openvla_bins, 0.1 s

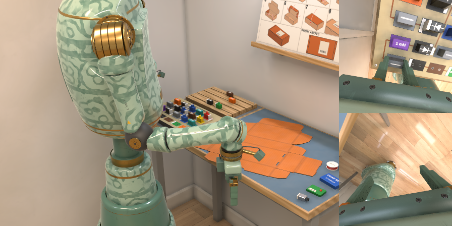R 194 239 1492, 7 90 43, -2 43 -90, 110. L -69 -21 2172, 15 87 47, 59 31 -75, 31. Base. Camera 927, -7 -90 -43

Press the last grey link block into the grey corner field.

128 128 128 128 128 128 255 128 128 128 127 128 128 106 128 128 128
